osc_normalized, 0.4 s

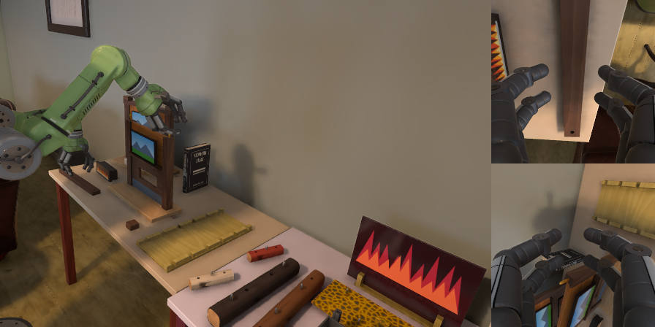R 610 -188 382, 73 -10 -68, -68 -22 -70, 24, tips 18 -20 146, 18 20 147, -18 20 147, -18 -20 147. L 519 380 52, 0 0 -100, -100 -7 0, 55, tips 19 36 147, 18 -36 147, -18 -36 146, -18 36 147. Base. Camera 50 -963 627, 71 61 -35, 68 -73 11

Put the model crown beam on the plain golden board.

[0.000, 0.000, 0.000, 0.000, 0.000, 0.000, 0.62, 0.000, 0.000, 0.000, 0.000, 0.000, 0.000, 0.000, 0.000, 0.000, 0.000, 0.000, 0.000, -0.005, -0.006, -0.160, 0.000, 0.000, 0.000, 0.31, 0.000, -0.029, -0.002, 0.000, 0.033, -0.003, 0.000, 0.033, -0.003, 0.000, -0.036, -0.003, 0.000, 0.000, 0.000]
